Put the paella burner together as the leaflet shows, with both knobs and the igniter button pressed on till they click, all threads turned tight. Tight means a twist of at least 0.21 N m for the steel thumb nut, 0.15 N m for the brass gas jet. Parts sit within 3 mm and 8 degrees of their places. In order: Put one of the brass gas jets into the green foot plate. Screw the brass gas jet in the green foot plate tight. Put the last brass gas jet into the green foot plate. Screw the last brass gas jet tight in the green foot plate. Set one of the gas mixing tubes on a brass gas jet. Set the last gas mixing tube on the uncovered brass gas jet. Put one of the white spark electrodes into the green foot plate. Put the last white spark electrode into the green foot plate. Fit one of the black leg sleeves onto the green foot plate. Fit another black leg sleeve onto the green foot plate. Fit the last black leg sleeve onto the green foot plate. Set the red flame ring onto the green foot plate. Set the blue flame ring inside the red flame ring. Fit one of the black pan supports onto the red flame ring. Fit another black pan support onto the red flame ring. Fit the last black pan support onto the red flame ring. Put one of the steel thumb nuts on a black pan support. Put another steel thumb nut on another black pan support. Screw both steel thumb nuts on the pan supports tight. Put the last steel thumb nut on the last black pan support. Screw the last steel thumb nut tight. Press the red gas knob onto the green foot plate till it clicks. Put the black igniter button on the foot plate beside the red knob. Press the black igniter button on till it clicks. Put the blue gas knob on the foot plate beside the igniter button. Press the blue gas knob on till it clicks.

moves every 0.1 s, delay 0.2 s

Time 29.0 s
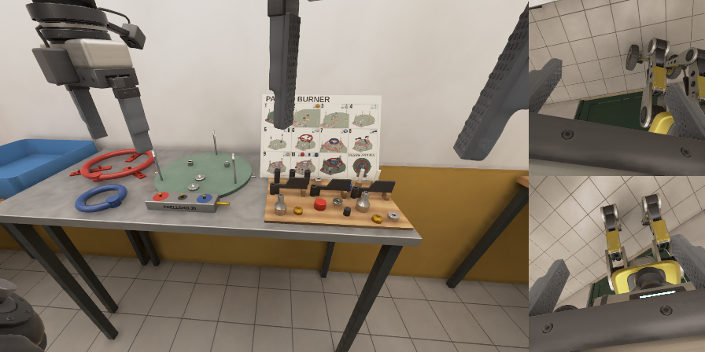C531 R517513286500600500588500452110e569473237 L444529324500600500587500452110e397489272 E529531

hold
R500498500 L500498500
R500493500e500493500 L500493500e500493500
R500486500e500485500 L500487500e500486500
R500481500e500480500 L500481500e500481500
R500476500e499479500 L500476500e501478500
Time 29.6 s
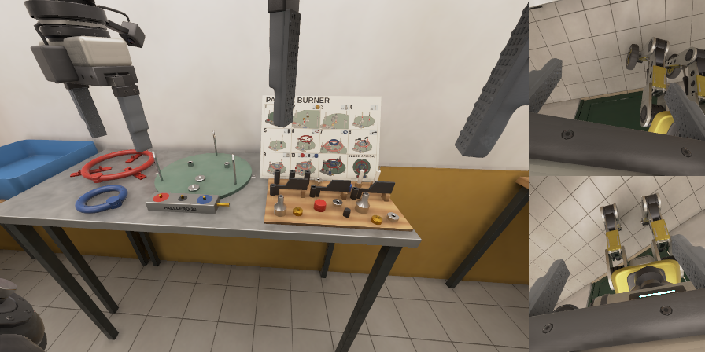C531 R517513286500600500588500452110e569473237 L444529324500600500587500452110e397489272 E529531

R500475500e499479500 L500474500e501477500
R500478500e500479500 L500478500e501479500
R500480500e500480500 L500480500e500480500
R500481500e500480500 L500481500e500480500
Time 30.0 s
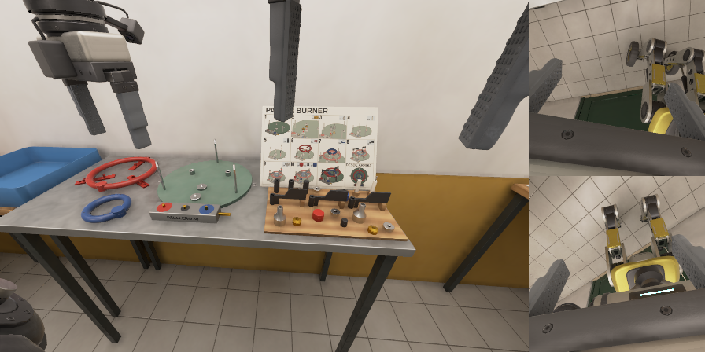C531 R517512286500600500588500452110e568474237 L444528324500600500587500452110e397490272 E529531

R500480500e500480500 L500480500e500480500
R500480500e500480500 L500480500e500480500
R500480500e500480500 L500480500e500480500
R500481500e500480500 L500481500e500480500
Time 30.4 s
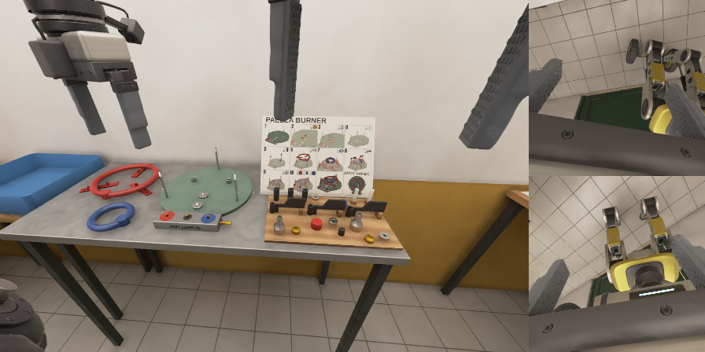C531 R517512286500600500588500452110e568474237 L444528324500600500587500452110e397490272 E529531

R500480500e500480500 L500480500e500480500
R500480500e500480500 L500480500e500480500
R500481500e501480500 L500481500e499481500
R500486500e502480501 L500486500e498482501
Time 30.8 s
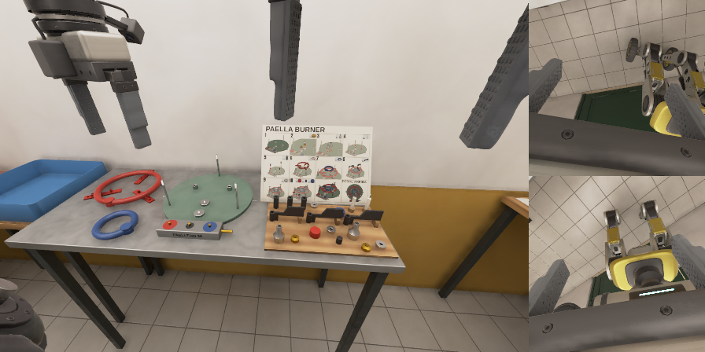C531 R517512285500600500588500452110e568474237 L444528324500600500587500452110e397490272 E529531

R500493500e502487500 L500493500e498488500
L500498500
hold
hold
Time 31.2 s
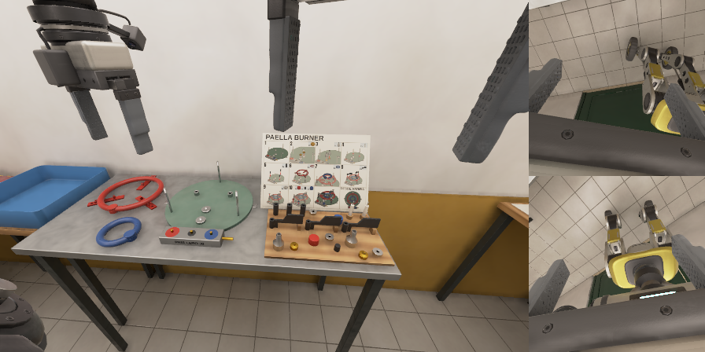C531 R517514285500600500587500452110e569473237 L444530324500600500588500452110e397489272 E529531

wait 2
B500500502
B500500509
B500500519
L499500500 B500500530
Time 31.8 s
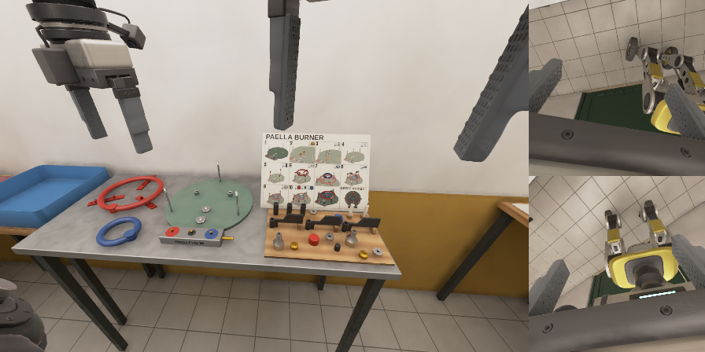C531 R517513285500600500588500452110e569473237 L444529324500600500587500452110e397489272 E529531

B500500539
R499499500 B500500548
B500500555
R499500500 L499500499 B500500562
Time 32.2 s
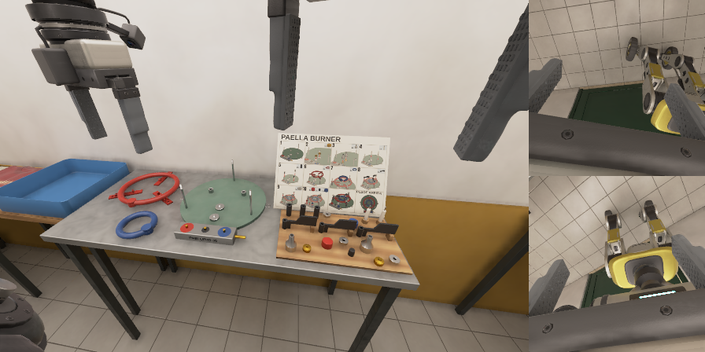C531 R517513285500600500588500452110e569473237 L444530324500600500588500452110e396489272 E529531

B500500568
B500500573
B500500576
B500500578
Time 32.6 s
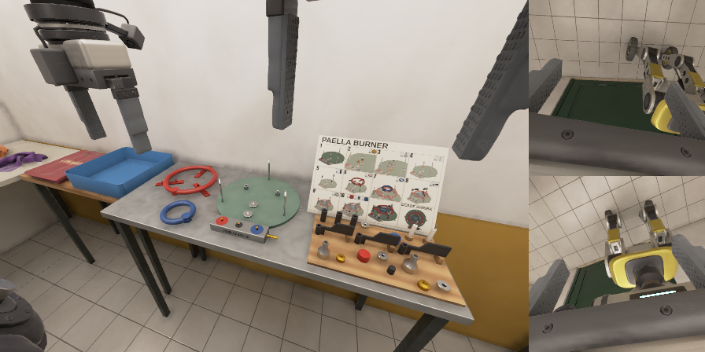C531 R517513286500600500588500452110e568473237 L444530324500600500587500452110e396490271 E529531

B500500579
B500500579
B500500576
B500500573
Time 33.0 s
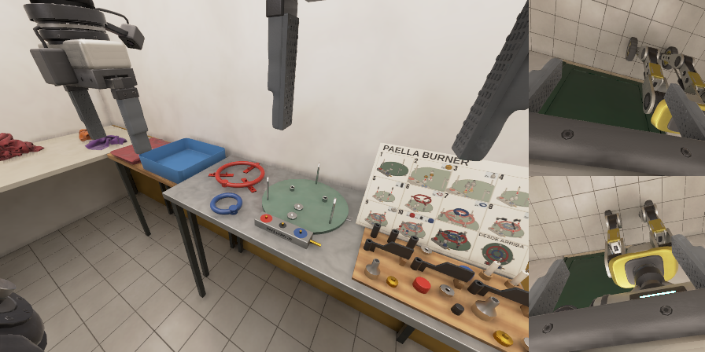C531 R517513286500600500588500452110e568473239 L444530324500600500587500452110e395490268 E529531

B500500569
B500500563
B500500556
B500500549
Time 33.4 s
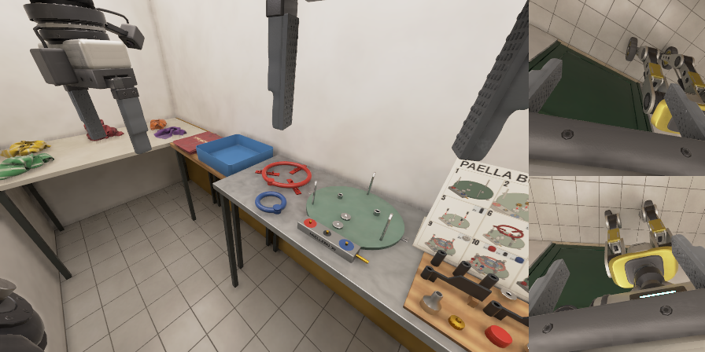C531 R517513286500600500588500452110e568473239 L444530324500600500587500452110e395490269 E529531

B500500540
B500500531
R501500500 L501500501 B500500521
B500500511
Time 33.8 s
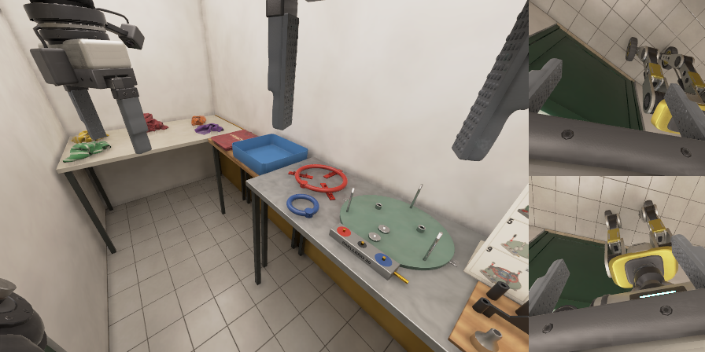C531 R517513286500600500588500452110e568473238 L444530324500600500587500452110e396490270 E529531

B502500506
L501499500 B508500510
B516500521
B525501534
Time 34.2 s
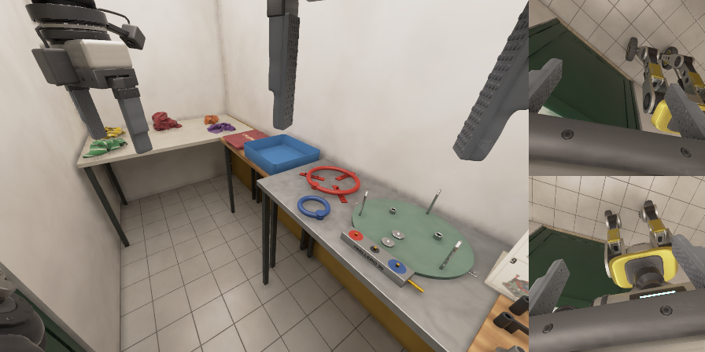C531 R517513286500600500588500452110e569473238 L444530324500600500587500452110e397489272 E529531

L499501501 B534501545
L499501501 B541502553
B546503561
B550503568
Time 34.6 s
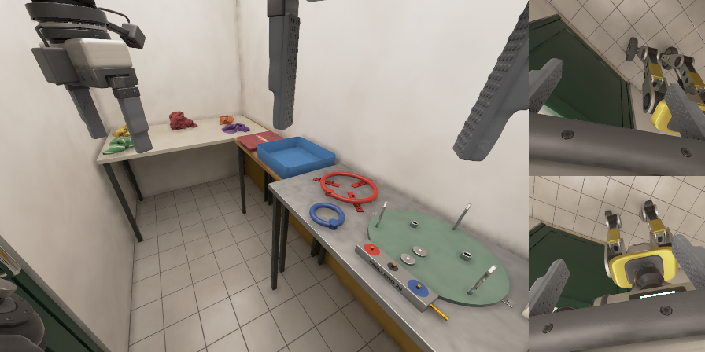C531 R517513286500600500588500452110e569473237 L444529324500600500588500452110e396490272 E529531

R499500501 B554503573
L499500500 B556504576
B557505577
B556504576
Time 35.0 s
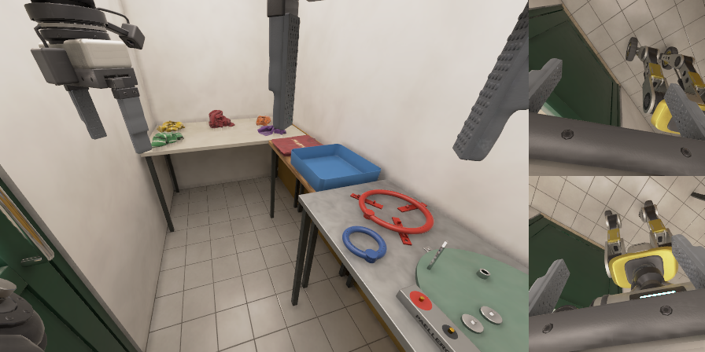C531 R517513286500600500588500452110e568473237 L444529324500600500588500452110e396490272 E529531

B554504573
B551503569
B547503564
B542502556
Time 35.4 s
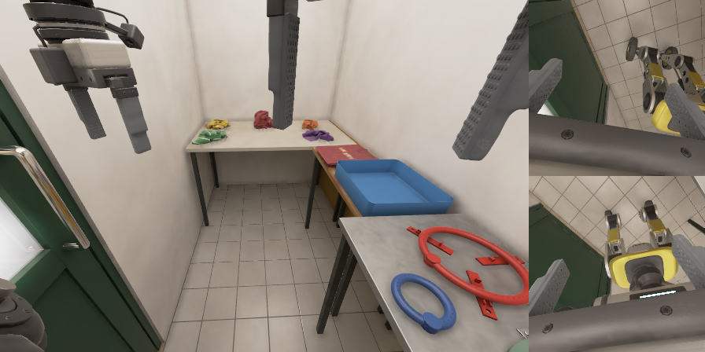C531 R517513286500600500588500452110e569473241 L444529324500600500587500452110e396490271 E529531

B535502547
L500500499 B528501537
L500500499 B520501527
B511500515
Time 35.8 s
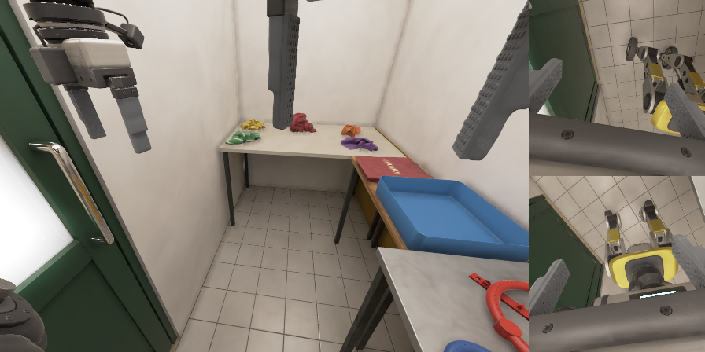C531 R517513286500600500588500452110e569473239 L444529324500600500587500452110e396490271 E529531

L501499500
hold
hold
hold
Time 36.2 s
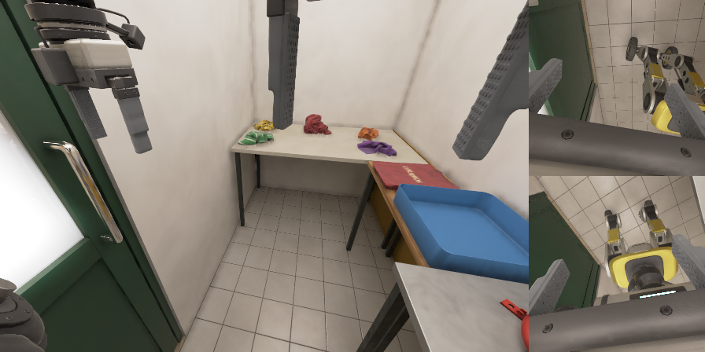C531 R517513286500600500588500452110e568473237 L444529324500600500587500452110e397489272 E529531

hold
R501500500
L500500499
hold
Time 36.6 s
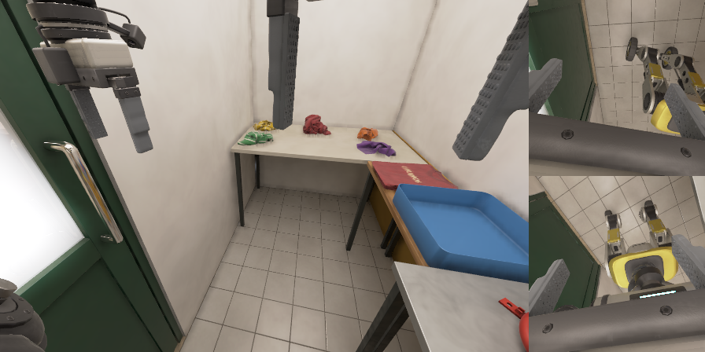C531 R517513286500600500588500452110e569473237 L444529324500600500587500452110e397489272 E529531

hold
hold
B501500496
B502500488
B503500479
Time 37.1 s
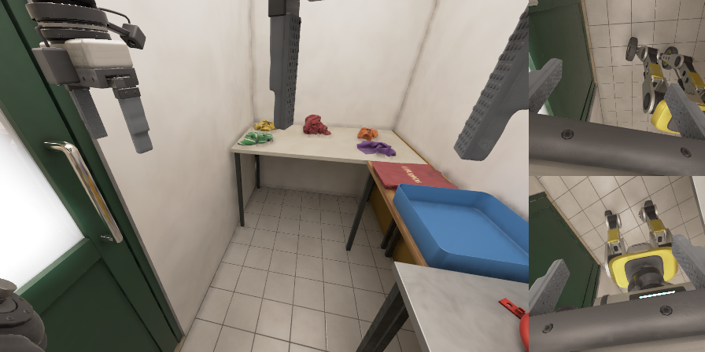C531 R517513286500600500588500452110e569473237 L444529324500600500587500452110e397489272 E529531

B505500470
L501500500 B507500460
R501500500 B508500452
L501500501 B509499445
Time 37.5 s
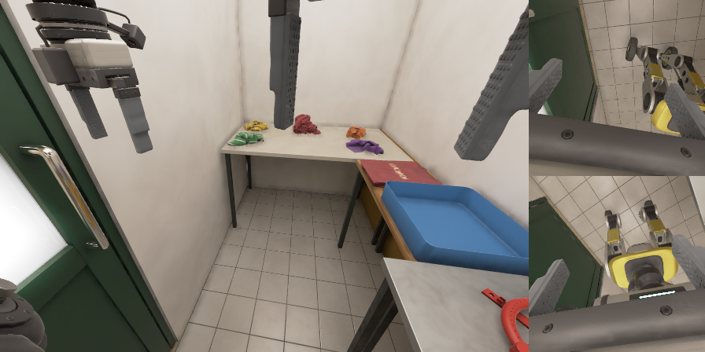C531 R517513286500600500588500452110e569473236 L444529324500600500587500452110e398489274 E529531

B510499438
L501500500 B511499432
B512499428
B513499424
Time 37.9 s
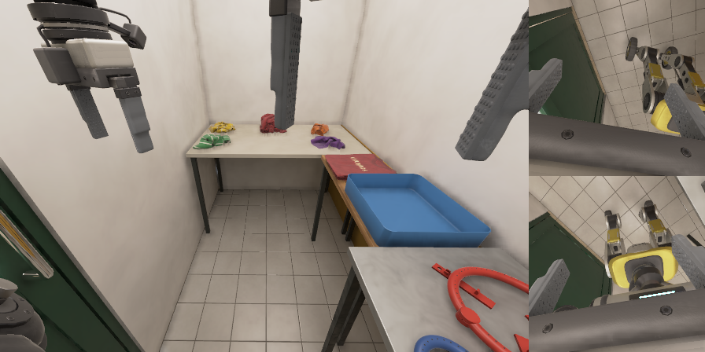C531 R517513285500600500588500452110e570473235 L444529324500600500587500452110e399489275 E529531

B513499422
R501500500 B513499421
B513499421
B513499422
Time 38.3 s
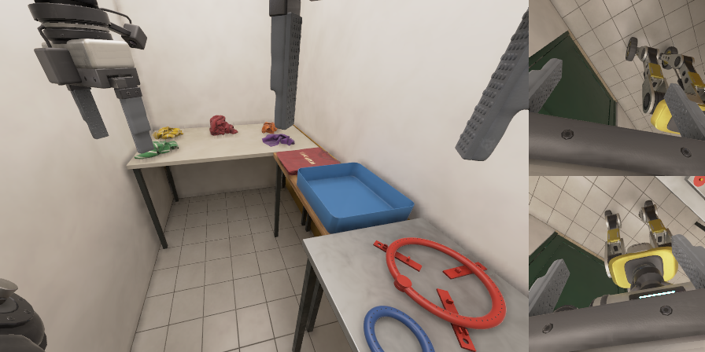C531 R518513285500600500588500452110e569473237 L444530324500600500587500452110e397489272 E529531

B512499424
B511499428
B511500433
B510500439
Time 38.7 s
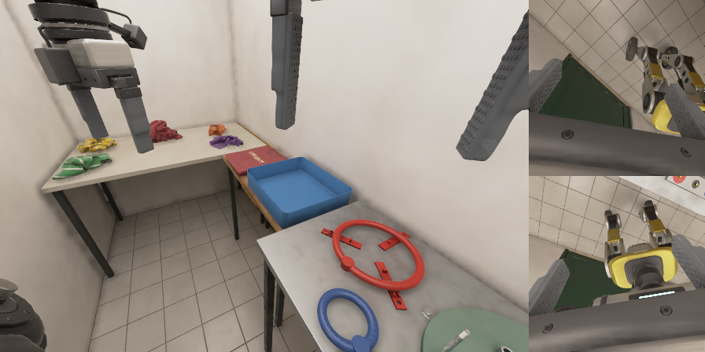C531 R518513285500600500588500452110e570473235 L444530324500600500587500452110e399489275 E529531

B509500445
B508499453
B507499461
R499500500 B505500470
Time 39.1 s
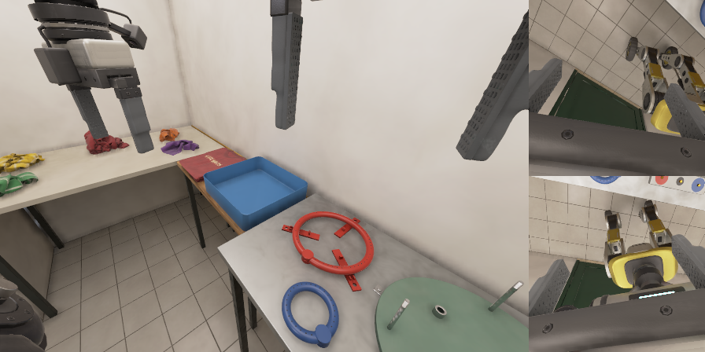C531 R518513285500600500588500452110e570473236 L444530324500600500587500452110e398489274 E529531

L499500500 B503500479
B502500488
L499500499
hold
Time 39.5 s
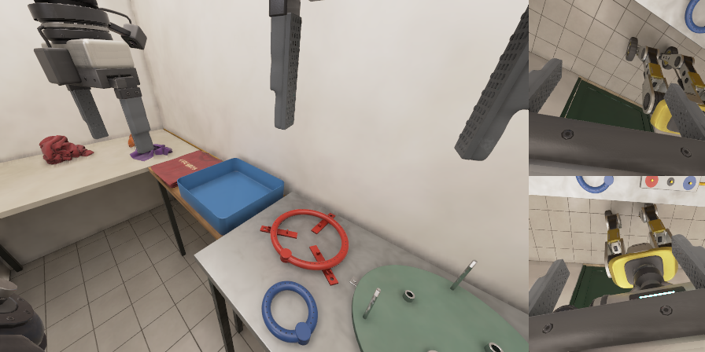C531 R517513286500600500588500452110e569473237 L444530324500600500587500452110e397489272 E529531

L499500500
hold
R500500500
hold
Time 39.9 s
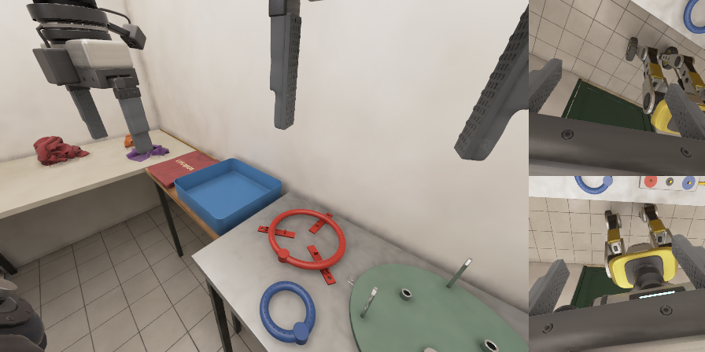C531 R517513286500600500588500452110e569473237 L444530324500600500587500452110e397489272 E529531

hold
hold
E494503
E486506
E485506
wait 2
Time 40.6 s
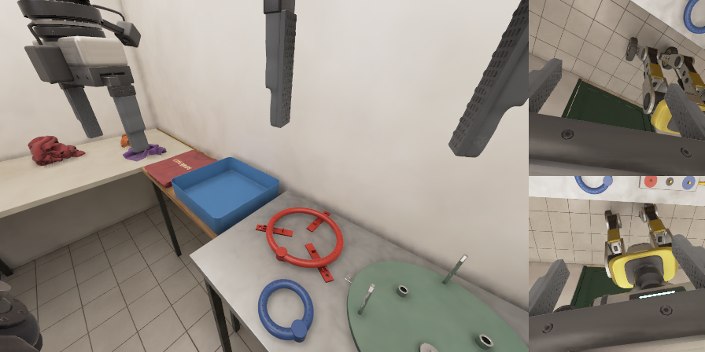C532 R515513286500600500589500454110e568473239 L441529322500600500589500454110e395489268 E527531

hold
hold
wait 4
L498502501
L494506502499499498500
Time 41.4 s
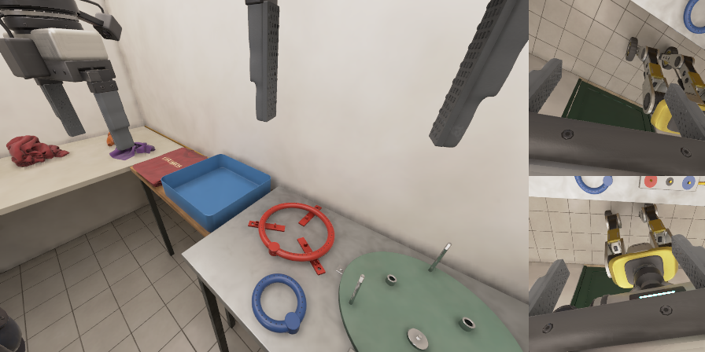C532 R514513287500600500590500457110e568473241 L439529321500600500590500457110e394489266 E525532

L491511502499498497500e489515503
L489516503498498497500e486521505
L489522504498498496500e484526507
L490527505497499495500e483531509
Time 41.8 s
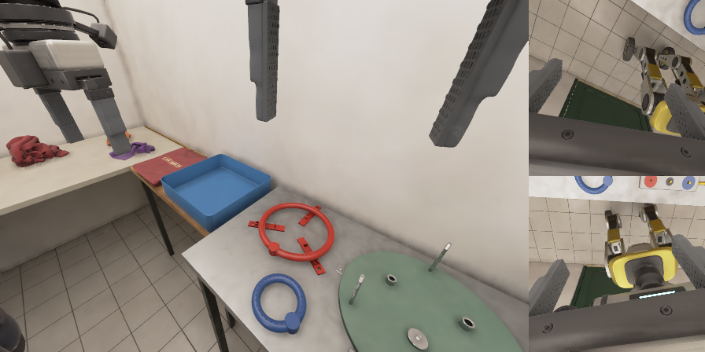C532 R514513287500600500590500457110e568473241 L435535322504600498591495459110e390495267 E525532

L493531506497500495500e484535512
L498535507496501496500e487539518
L504538507496502496500e490542521
L511539507496504497500e495542525
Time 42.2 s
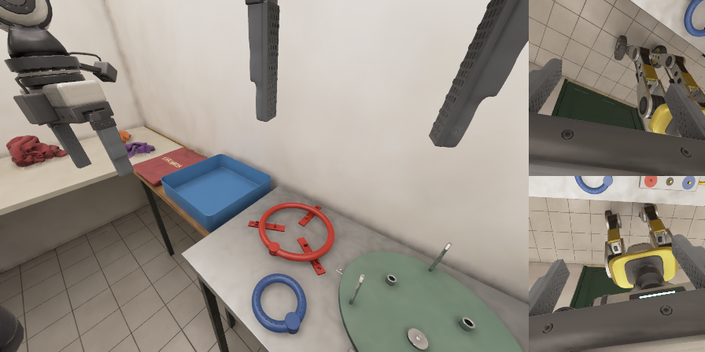C532 R514513287500600500590500457110e568473241 L432547325511599493591487459110e383510273 E525532

L519538507497507498500e500543529
L526537507498509498500e506542533
L532534507499511499500
L537529505501512501500e518534537
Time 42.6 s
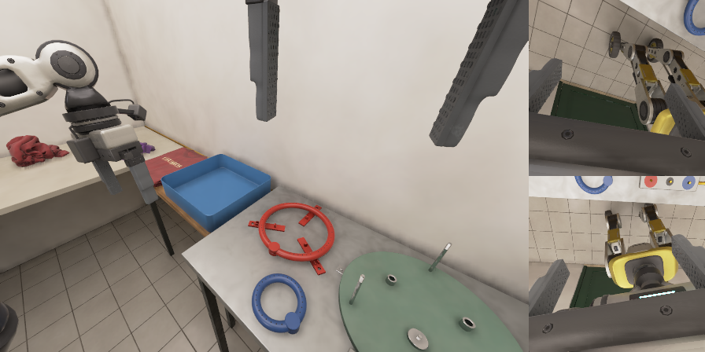C532 R514513287500600500590500457110e568473241 L440564328514598487586481452110e383529285 E525532

L540524504502513502500e522529537
L541519503503514502500e524520534
L540515502505514503500e527514532
L537511501506512503500e528510529
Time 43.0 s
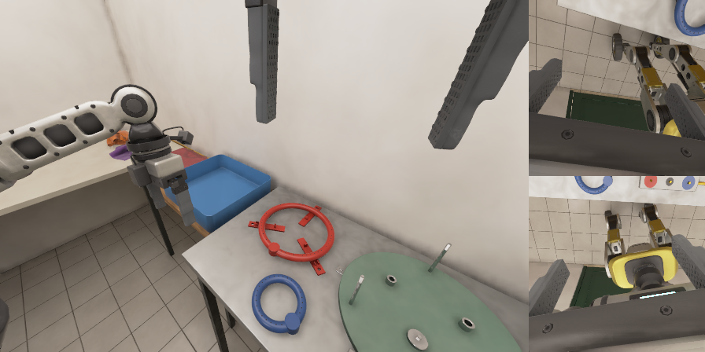C532 R514513287500600500590500457110e568472241 L459576330508599488573486433110e393542301 E525532

L533507500506511503500e525507524
L528504499506510503500e523505520
L523503499505509503500e519501516
L518502499504507502500e516501512
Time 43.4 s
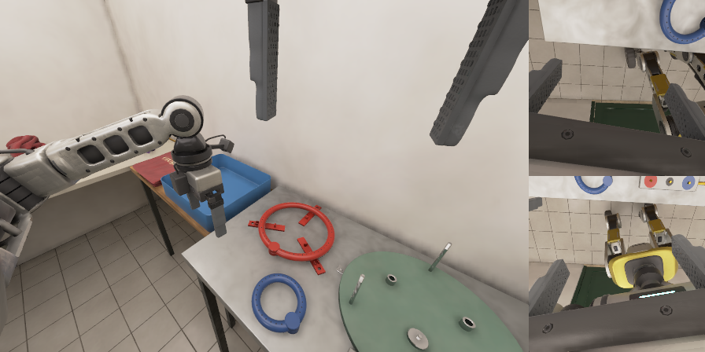C532 R514513287500600500590500457110e568473241 L472579330503600495562495422110e405545312 E525532

L512501500503504501500e512500508
L506501499502502500500e504499503
L501500500501501500500
hold
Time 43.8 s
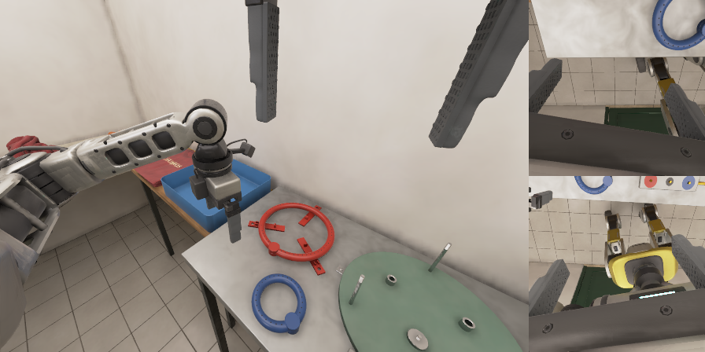C532 R514513287500600500590500457110e568473241 L478579329500600500556500417110e410545316 E525532

L500500500
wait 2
R499500499499501501500
R498501498498502503500
R497502497497504506500
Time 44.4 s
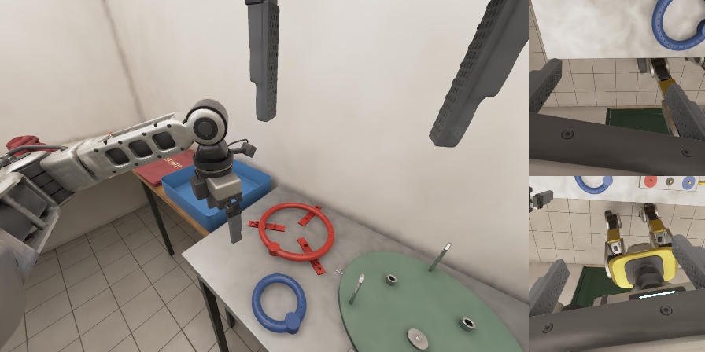C532 R514513287500600500590500457110e568473241 L478579329500600500556500417110e410545316 E525532

R496503495495506510500
R495503494493507512500
R493501493491510515500
R491499491488512517500
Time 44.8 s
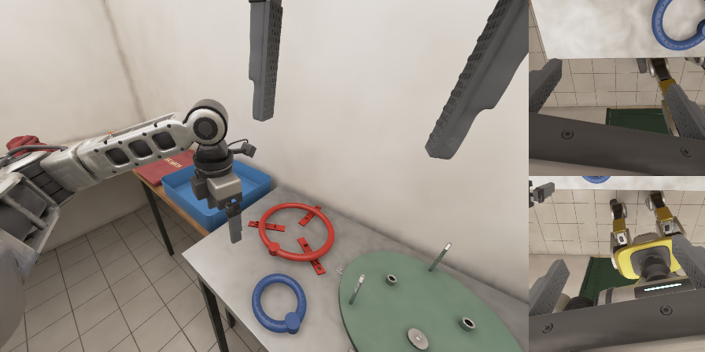C532 R512514285486599493585509449110e573475242 L478579329500600500556500417110e410545316 E525532

R491497489485514519500
R492493488482516521500
R492488488480516523500
R492482489479516525500
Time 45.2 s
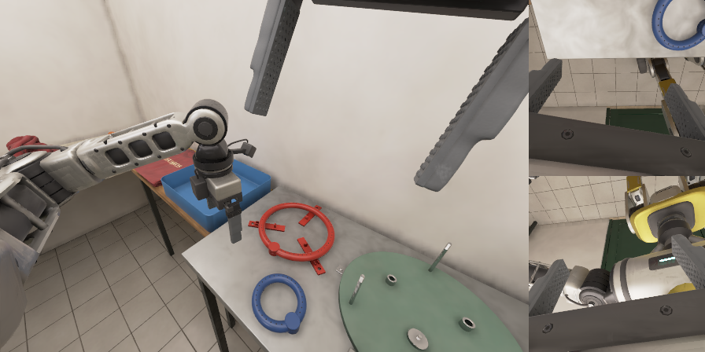C532 R509513281460590481571517432110e584480243 L478579329500600500556500417110e410545316 E525532

R494474490478515527500
R497467491478513530500
R501460492480511532500
R508454495482511533500e531527486
